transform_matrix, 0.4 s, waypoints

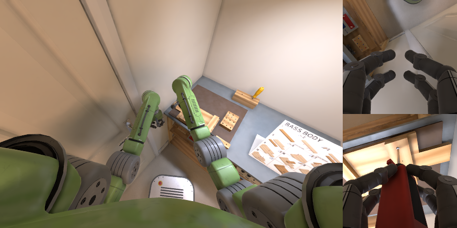R 562 -42 180, 21 -15 -97, 73 68 5, 11, tips 20 -11 144, 18 16 145, -18 26 146, -18 -21 145. L 455 141 119, 0 -1 -100, -43 90 -1, 13, tips 18 15 147, 18 -15 147, -18 -14 147, -18 14 147. Base. Camera 100 8 794, 55 5 -83, 10 -100 0
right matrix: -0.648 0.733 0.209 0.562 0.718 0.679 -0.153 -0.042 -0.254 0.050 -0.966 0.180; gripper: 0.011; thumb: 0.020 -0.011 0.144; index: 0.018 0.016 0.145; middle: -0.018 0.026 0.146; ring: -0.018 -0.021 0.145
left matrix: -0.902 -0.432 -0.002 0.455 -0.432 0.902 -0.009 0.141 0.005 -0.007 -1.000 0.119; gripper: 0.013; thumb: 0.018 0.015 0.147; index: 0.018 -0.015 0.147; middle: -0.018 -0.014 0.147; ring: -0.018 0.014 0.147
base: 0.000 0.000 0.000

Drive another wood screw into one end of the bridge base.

right matrix: -0.653 0.739 0.165 0.558 0.721 0.673 -0.165 -0.045 -0.233 0.011 -0.972 0.162; gripper: 0.000; thumb: 0.018 0.014 0.129; index: 0.024 -0.024 0.120; middle: -0.011 -0.018 0.123; ring: -0.012 0.023 0.119
left matrix: -0.902 -0.432 -0.003 0.456 -0.432 0.902 -0.008 0.140 0.006 -0.006 -1.000 0.119; middle: -0.018 -0.015 0.147; ring: -0.018 0.015 0.147
